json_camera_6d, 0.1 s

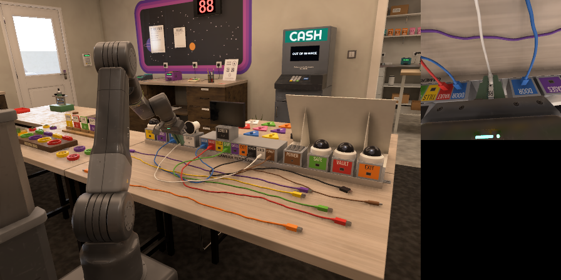R -138 7 1309, 29 70 65, -85 -13 51, 10. Base. Camera 453, -3 -96 -29
{"arm": {"position": [-0.138, 0.007, 1.309], "rotation": [-0.443, 0.704, -0.556, -0.848, -0.128, 0.514], "gripper": 0.010}, "base": [0.000, 0.000, 0.000]}

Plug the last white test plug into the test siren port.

{"arm": {"position": [-0.126, 0.013, 1.322], "rotation": [-0.459, 0.701, -0.545, -0.836, -0.134, 0.532], "gripper": 0.000}, "base": [0.000, 0.000, 0.000]}
